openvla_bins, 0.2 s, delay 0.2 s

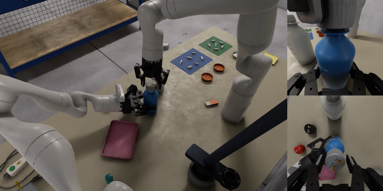R 31 -47 901, 0 67 74, 95 23 -21, 58. L 29 28 983, 93 -2 37, 28 71 -65, 63. Camera 796, 0 -68 -74

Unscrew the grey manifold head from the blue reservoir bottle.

128 128 128 127 170 174 173 128 128 128 128 128 128 160
